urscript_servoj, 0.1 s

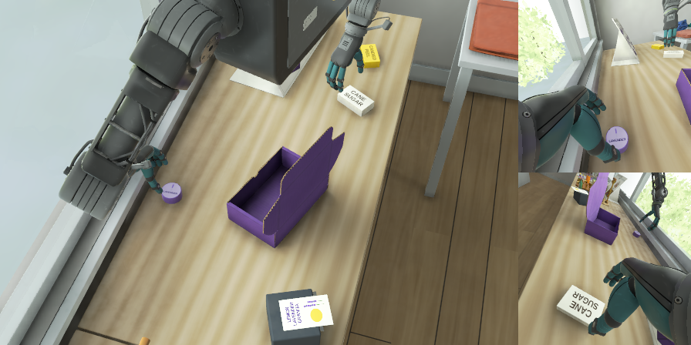R joints -16 77 -71 89 -7 21 20, 16 -429 94, -15 -6 -99, 24 97 -10, 80, tips 15 -1 124, 21 94 126, 4 94 125, -13 95 122. L joints 16 48 -72 86 -79 26 126, 276 156 98, -32 -20 -93, -53 85 -1, 78, tips 15 0 124, 21 -93 126, 4 -93 125, -13 -94 121. Torso joints 662. Base. Camera -539 909 1455, 34 -52 -78, -85 -53 -2
servoj([-0.2869, 1.3448, -1.2438, 1.5488, -0.1227, 0.3715, 0.3576]) # right
rq_move(43) # right
set_thumb([0.015, -0.001, 0.124]) # right
set_index([0.021, 0.094, 0.126]) # right
set_middle([0.004, 0.094, 0.125]) # right
set_ring([-0.013, 0.095, 0.122]) # right
servoj([0.2729, 0.8389, -1.2559, 1.4937, -1.3792, 0.4613, 2.2069]) # left
rq_move(48) # left
set_thumb([0.015, 0.000, 0.124]) # left
set_index([0.021, -0.093, 0.126]) # left
set_middle([0.004, -0.093, 0.125]) # left
set_ring([-0.013, -0.094, 0.121]) # left
set_torso([0.662])
set_base([0.000, 0.000, 0.0000])

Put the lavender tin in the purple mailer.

servoj([-0.2927, 1.3422, -1.2371, 1.5321, -0.1126, 0.3795, 0.3493]) # right
servoj([0.2797, 0.8321, -1.2611, 1.4838, -1.3941, 0.4422, 2.2407]) # left
rq_move(49) # left
set_thumb([0.015, -0.001, 0.124]) # left
set_index([0.021, -0.093, 0.125]) # left
set_ring([-0.013, -0.094, 0.122]) # left
